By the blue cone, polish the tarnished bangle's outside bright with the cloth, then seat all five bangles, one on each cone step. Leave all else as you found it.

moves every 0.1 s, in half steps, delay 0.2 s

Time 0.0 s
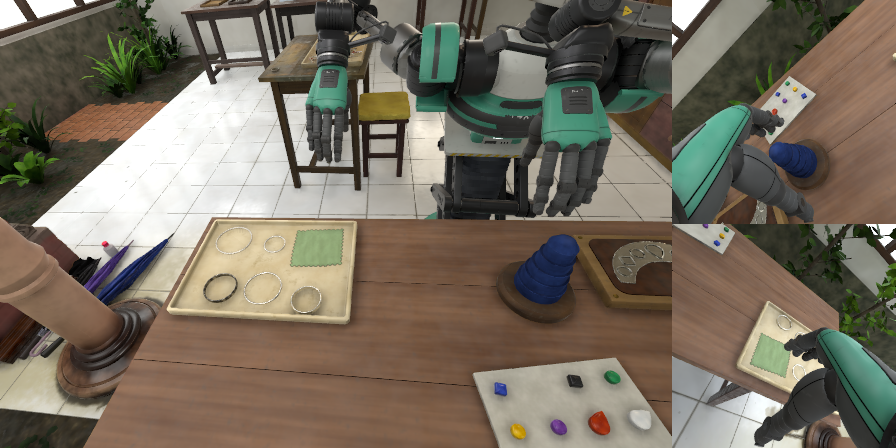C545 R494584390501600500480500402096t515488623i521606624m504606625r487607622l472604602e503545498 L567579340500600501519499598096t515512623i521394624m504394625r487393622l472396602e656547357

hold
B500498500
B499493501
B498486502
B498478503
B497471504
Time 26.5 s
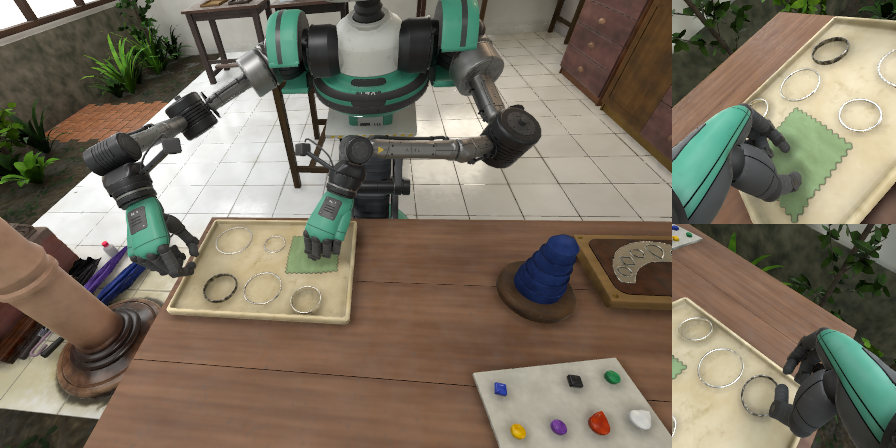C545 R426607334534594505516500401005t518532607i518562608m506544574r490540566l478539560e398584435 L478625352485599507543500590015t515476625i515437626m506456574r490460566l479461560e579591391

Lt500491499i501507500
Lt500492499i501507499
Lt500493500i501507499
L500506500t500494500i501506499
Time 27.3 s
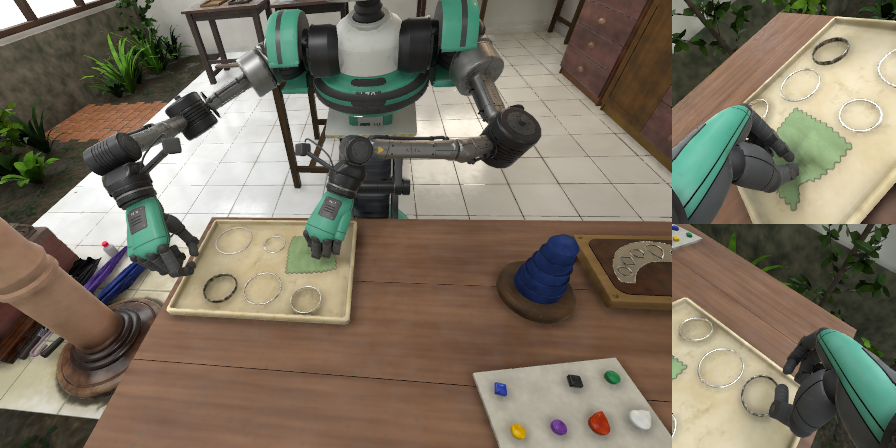C545 R426607334534594505516500401005t518532607i518562608m506544574r490540566l478539560e398584435 L478625352484599507543500590000t516466626i517451625m506456574r490460566l479461560e579591391

Lt501485495i502511495m500500497r500500497l500500497
Lt500483494i502513494l501500497
Lt501483495m500500497r500500497
Lt501484495m500500497r500500497l501499497
Lm500500497r500500497
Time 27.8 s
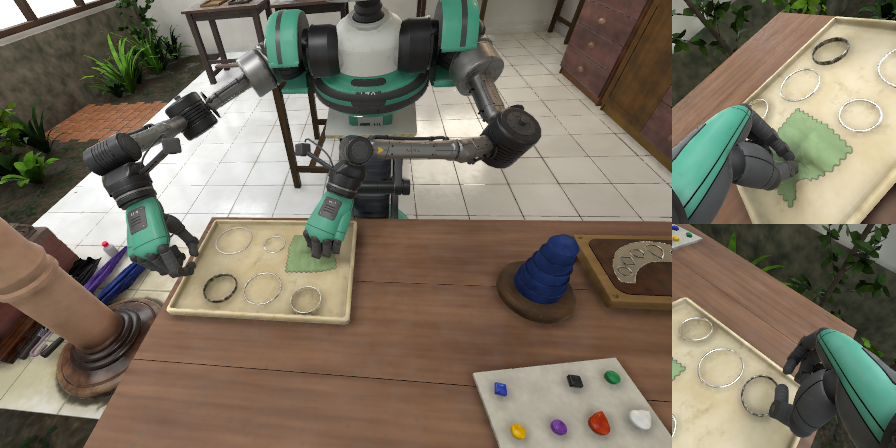C545 R425607334534594505516500401005t518532607i518562608m506544574r490540566l478539560e398584435 L478625352484599507543500590000t515463625i517450625m506456572r490460563l479461557e579591391

Lm500500497r500500497l500500498
Lm500500497r500500497l500500498
Lm500500497l500500498
L500500500m500500497r500499498l500499498
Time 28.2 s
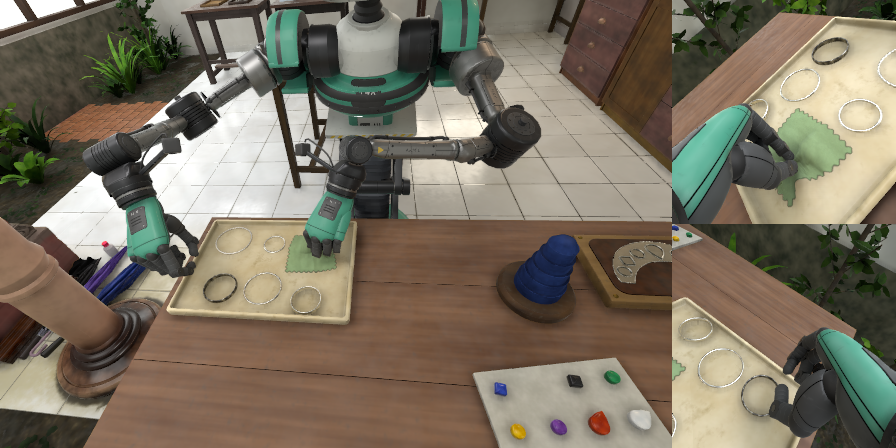C545 R425607334534594505516500401005t518532607i518562608m506544574r490540566l478539560e398584435 L478625352484599507543500590000t515463625i517450625m506456568r491460560l479460554e579591391

L500498500m500500497
L502492500r499499499l500499499
L510480503500498504500m500499498r499499499l500499499
L523466508503494510500
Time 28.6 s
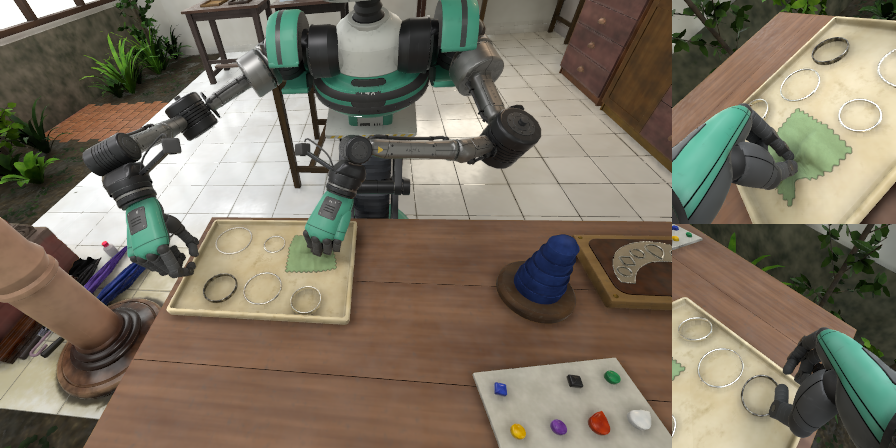C545 R425607333534594506516500401005t518532607i518562608m506544574r490540566l478539560e398584435 L478625352485599507543500590000t515463625i517450625m506456564r491459557l479459552e579591391

L546458517508486519500r500499499l500499499
L567452525511478527500r500498499
L580452534511474533500
L580454534512474535500e599506548
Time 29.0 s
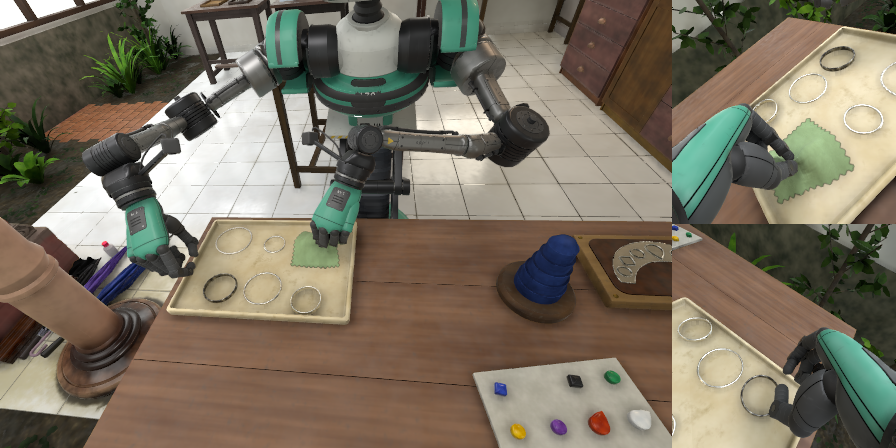C545 R425607333534594506516500401005t518532607i518562608m506544574r490540566l478539560e398584435 L484618354474596509536501593000t515463625i517450625m506455563r490458556l478458551e590592394

L563466528511478527500
L542478518508486517500
L519492510505494510500
hold
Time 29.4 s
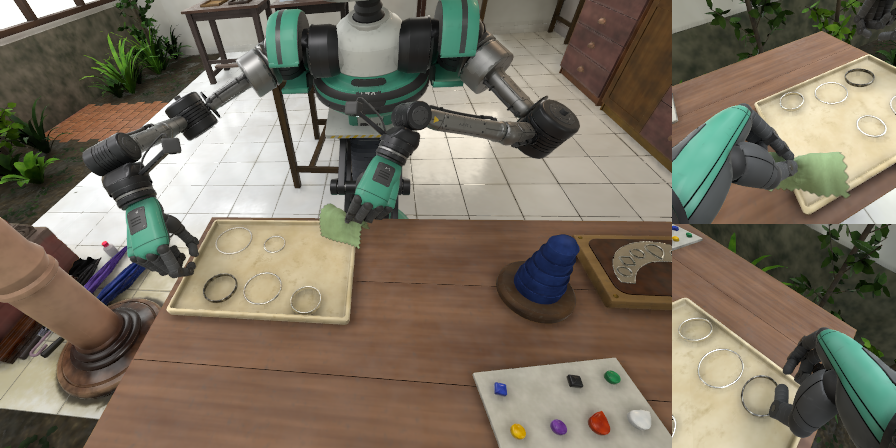C545 R426607334534594505516500401005t518532607i518562608m506544574r490540566l478539560e398584435 L498609361453588509520501598000t515463625i517450625m506455563r490457556l478458551e606593402

L500500500
hold
hold
hold
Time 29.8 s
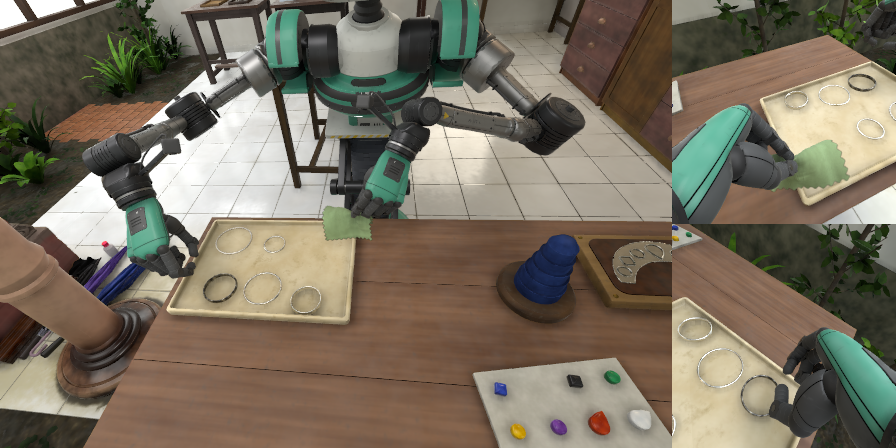C545 R425607333534594506516500401005t518532607i518562608m506544574r490540566l478539560e398584435 L499609361451586509518500598000t515463625i517450625m506455563r490457556l478458551e607593403

hold
hold
hold
R500502502498492502500
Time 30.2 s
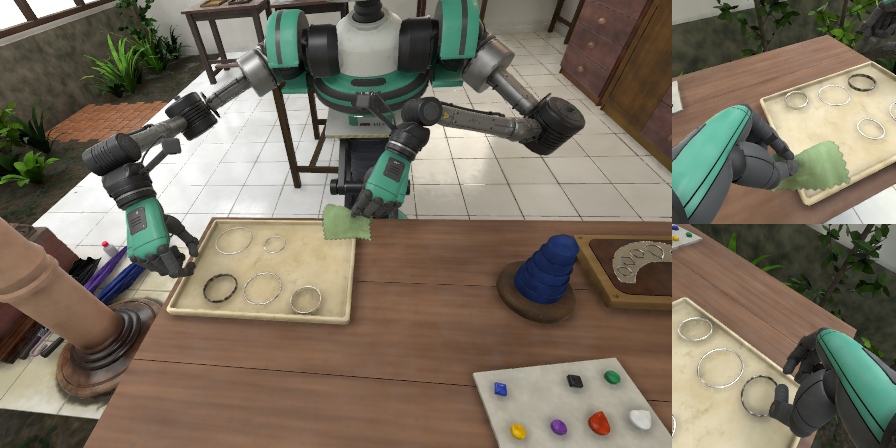C545 R425607333534594506516500401005t518532607i518562608m506544574r490540566l478539560e398584435 L499609361451587509518500598000t515463625i517450625m506455563r490457556l478458551e607593403

R498506502497482506500
R498512504493468513500
R497518506490456517500
R497524508486444522500
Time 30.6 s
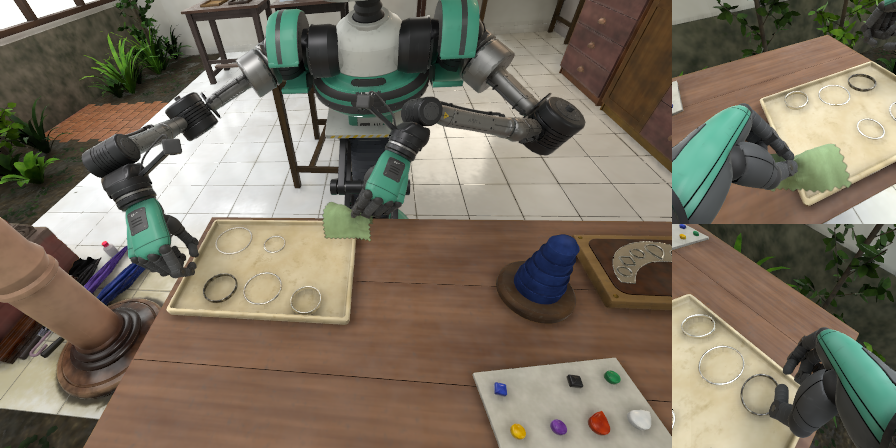C545 R425608334530595507525499403005t518532607i518562608m506544574r490540566l478539560e399584434 L499609361451587509518500598000t515463625i517450625m506455563r490457556l478458551e607593403

R497528510484438524500
R497532510486440524500
R497536510488446521500
R497538508489458515500
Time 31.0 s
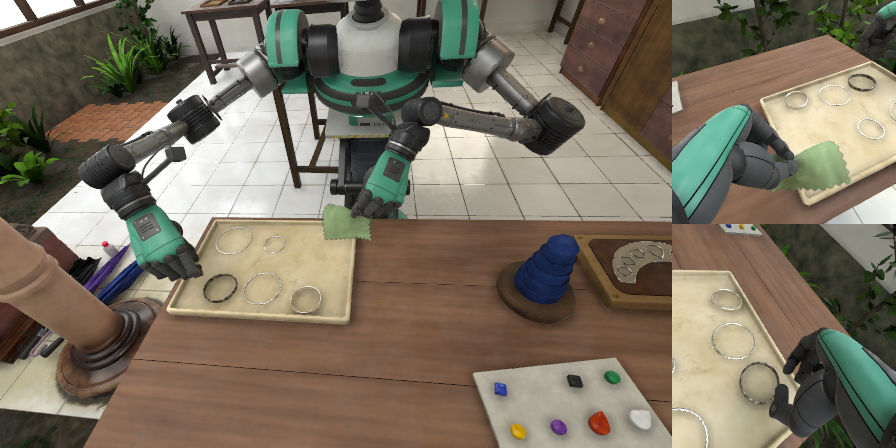C545 R424613336512599505561497421005t518532607i518562608m506544574r490540566l478539560e401585431 L499609361451587509518500598000t515463625i517450625m506455563r490457556l478458551e607593403

R497538506493472511500
R498530504497484506500
R498522502498492504500
hold
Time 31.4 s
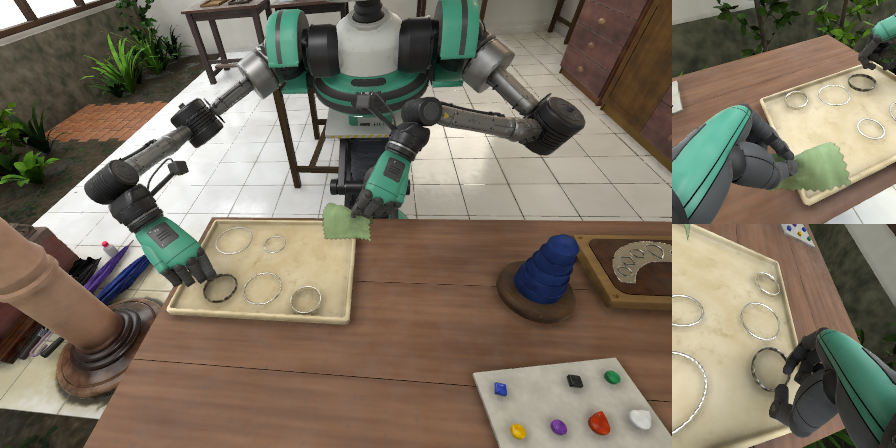C545 R423621337501600500580499440005t518532607i518562608m506544574r490540566l478539560e403587430 L499609361451587509518500598000t515463625i517450625m506455563r490457556l478458551e607593403

hold
hold
hold
R500504500
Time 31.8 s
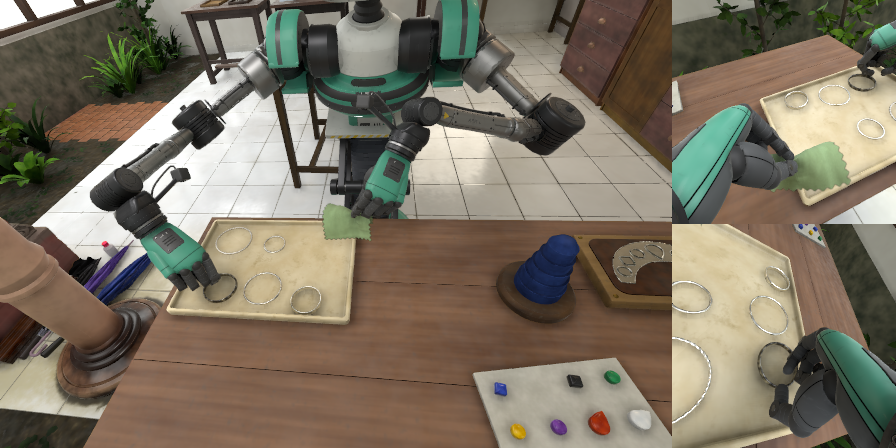C545 R422623337500600500581500442005t518532607i518562608m506544574r490540566l478539560e403587430 L499609361451587509518500598000t515463625i517450625m506455563r490457556l478458551e607593403

R502508500
R502514500
R502514498
R502512498
R500508500
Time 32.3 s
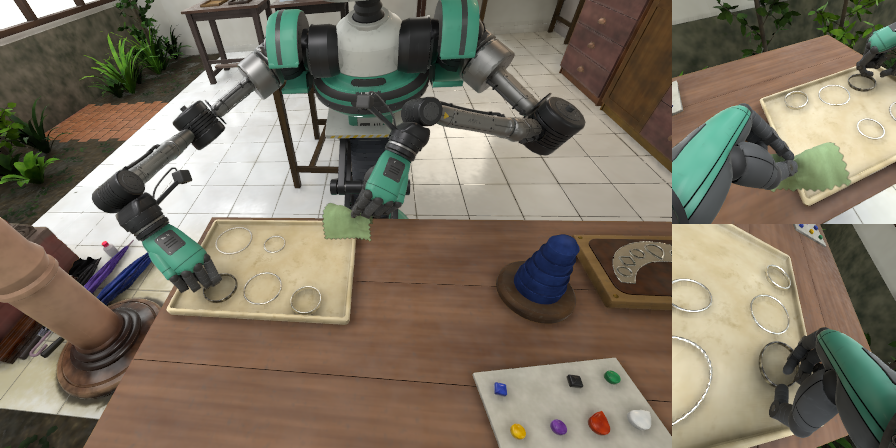C545 R423626337500600500581500441005t518532607i518562608m506544574r490540566l478539560e403588430 L499609361451587509518500598000t515463625i517450625m506455563r490457556l478458551e607593403

hold
hold
hold
R500502500
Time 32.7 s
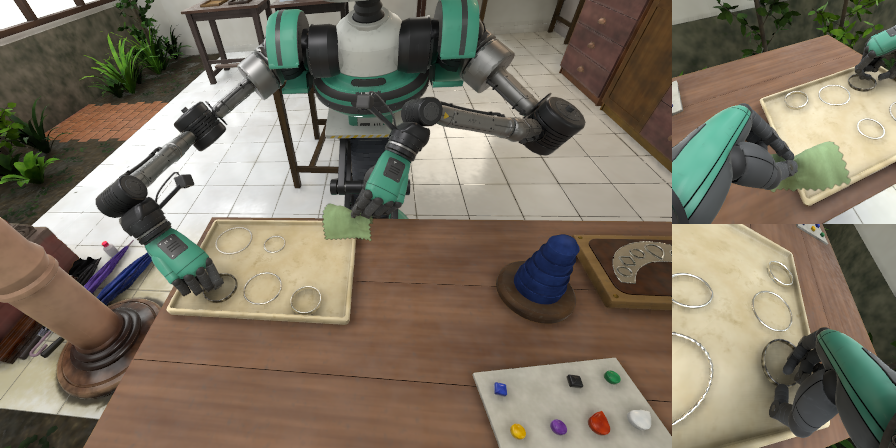C545 R423627336500600500581500441005t518532607i518562608m506544574r490540566l478539560e403589430 L499609361451587509518500598000t515463625i517450625m506455563r490457556l478458551e607593403

R500506500
R502510500
R502512500
R500512500
R500510502
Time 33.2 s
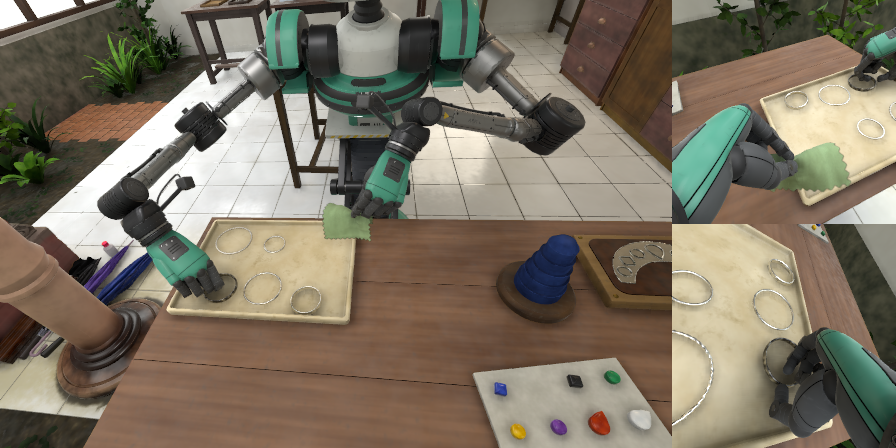C545 R423629336500600500581500441005t518532607i518562608m506544574r490540566l478539560e404589430 L499609361451587509518500598000t515463625i517450625m506455563r490457556l478458551e607593403

R500510502
R500498500
hold
R500498500
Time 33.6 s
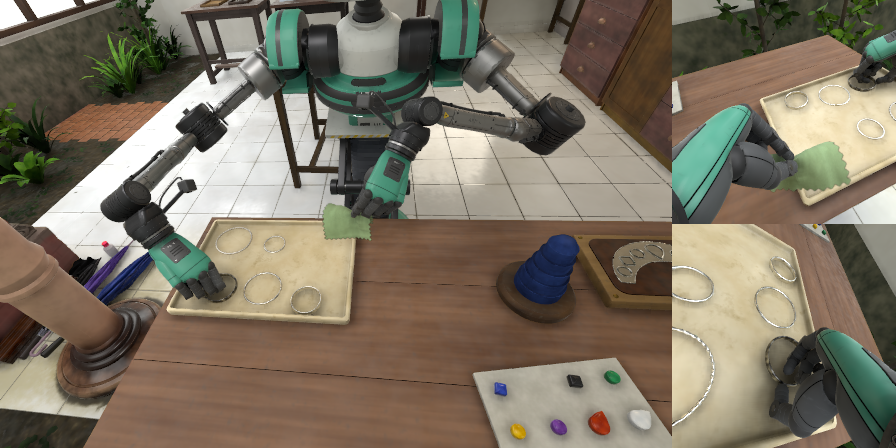C545 R423630336500600500581500441005t518532606i518562608m506544574r490540566l478539560e404590430 L499609361451586509518500598000t515463625i517450625m506455563r490457556l478458551e607593403

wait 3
Rt500501500i500499500
Rt500505500i501495500
hold
Ri501495500
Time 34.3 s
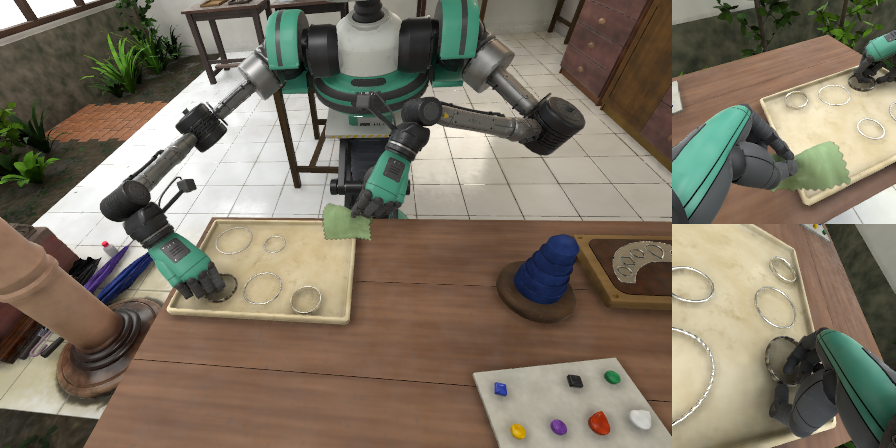C545 R423630336500600500581500441005t518533607i518561608m506544574r490540566l478539560e404590430 L499609361451587509518500598000t515463625i517450625m506455563r490457556l478458551e607593403

Ri500495500
Ri500495500
Rt500502500i500495500
Ri500499500
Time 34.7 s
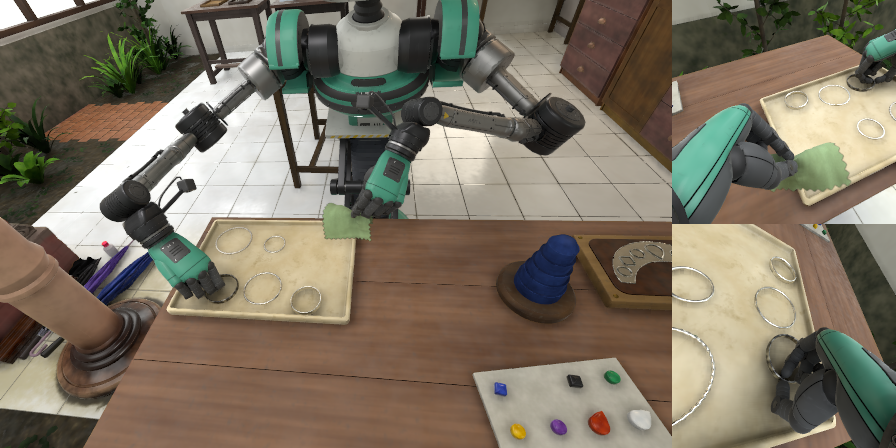C545 R423629336500600500581500441000t518537607i519555608m506544574r490540566l478539560e404590430 L499609361451587509518500598000t515463625i517450625m506455563r490457556l478458551e607593403

R500502500t500500499i500498499
Rt500503497i501496497m500500498r500500498l501500498
Ri501495497m500500497r500500497
Rt501504498m500500497l501500497
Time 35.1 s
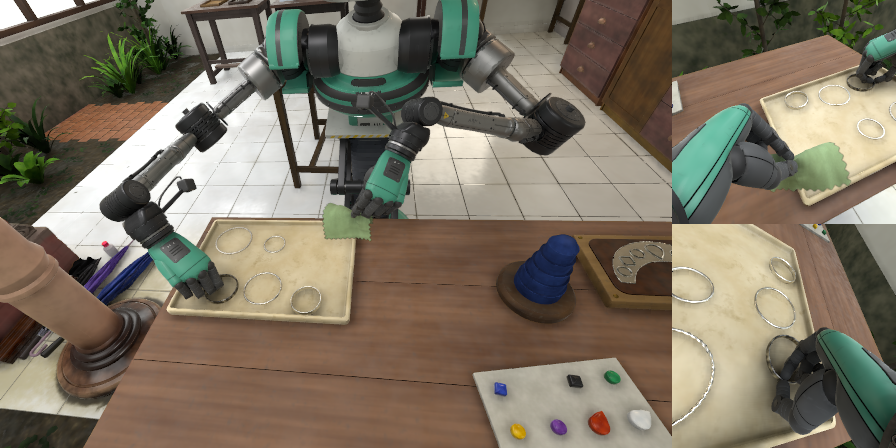C545 R423629336500600500581500441000t518537607i519553608m506543574r490540566l478539560e404590430 L499609361451587509518500598000t515463625i517450625m506455563r490457556l478458551e607593403

R500502502m500500497r500500497
Rm500500497r500500497l501500497
Rm500500497r500500497
Rm500500497r500500497l500500498
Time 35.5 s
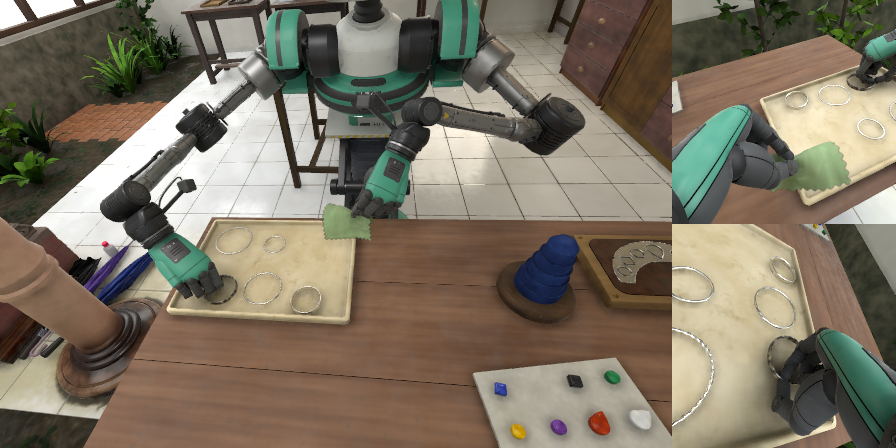C545 R423630336500600500581500441000t518538606i519552607m506544570r490540562l479539556e404590430 L499609361451586509518500598000t515463625i517450625m506455563r490457556l478458551e607593403

Rm500500497r500500497l500500498
hold
Rm500500497r499501498l500501498
hold
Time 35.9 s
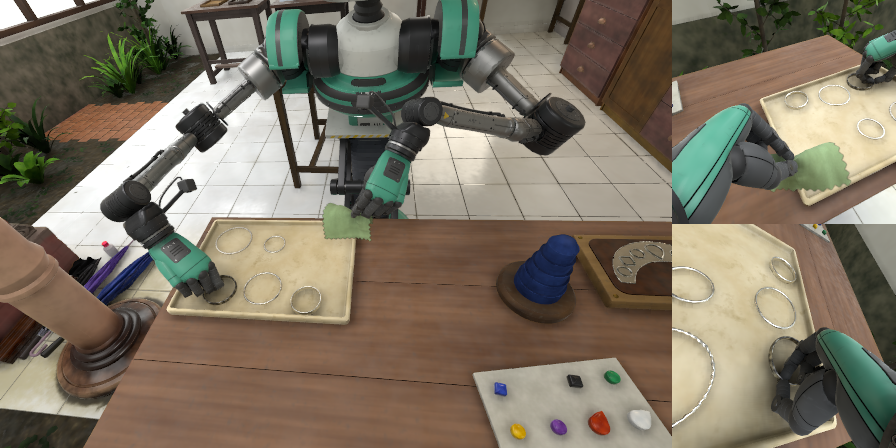C545 R423630336500600500581500441000t518538606i519552607m506544566r491540558l479539553e404590430 L499609361451586509518500598000t515463625i517450625m506455563r490457556l478458551e607593403

hold
R500496500m500501498r500501499l500501499
R500492500
R500484500
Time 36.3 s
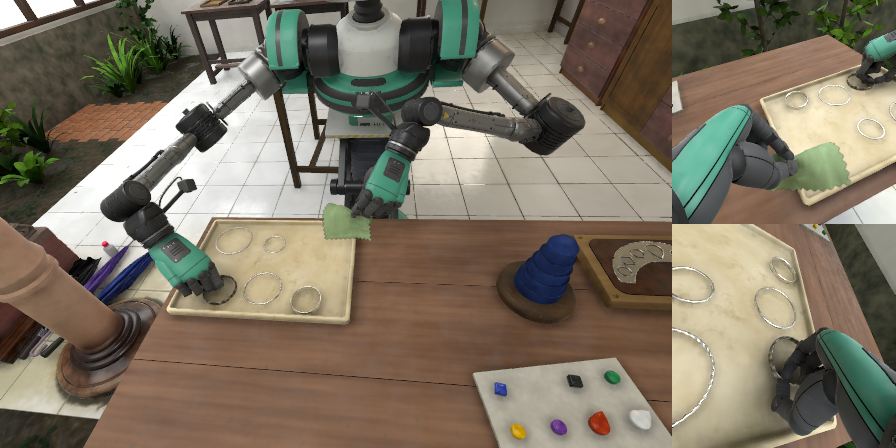C545 R423630336500600500581500441000t518538606i519552608m506544563r490541557l479540552e404590430 L499609361451586509518500598000t515463625i517450625m506455563r490457556l478458551e607593403

R500474500r500502499l500501500
R500464500
R500458500
R500462500
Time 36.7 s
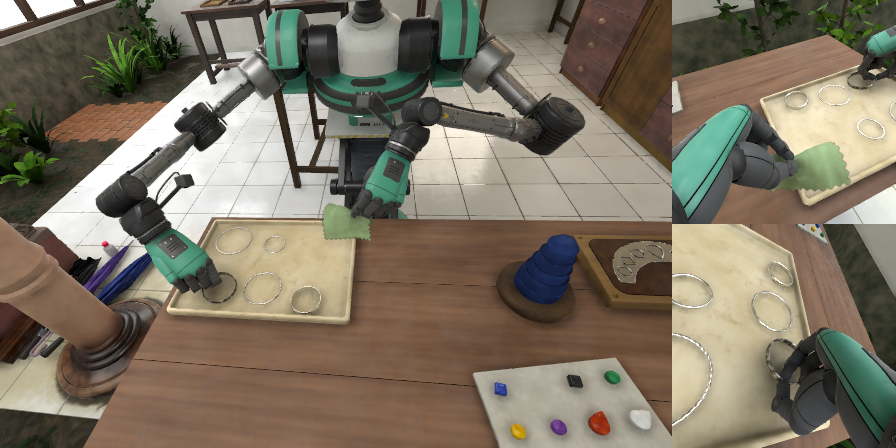C545 R423625336500600500581500441000t518538606i519552608m506545562r490543556l478542551e403588430 L499609361451587509518500598000t515463625i517450625m506455563r490457556l478458551e607593403

R500470500
R500484502
hold
hold
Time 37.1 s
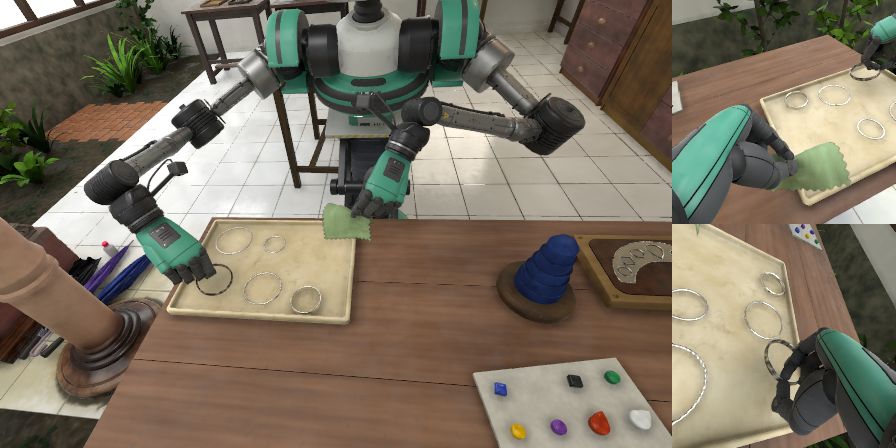C545 R423619336500600500581500441000t518538606i519552608m506545562r490543556l478542551e403586429 L499609361451586509518500598000t515463625i517450625m506455563r490457556l478458551e607593403

hold
R513498505500504500500
R529498511500508500500
R553498523500514500500
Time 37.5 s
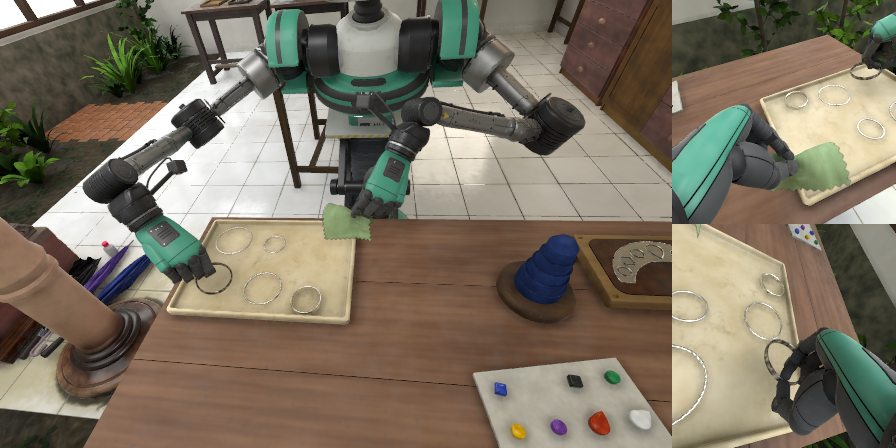C545 R425619337500600500580500440000t518538606i519552608m506545562r490543556l478542551e403587430 L499609361451587510518500598000t515463625i517450625m506455563r490457556l478458551e607593403

R573498531500520500500
R588498537500524500500
R596498538500526498500
R599498540500526498500e490502521
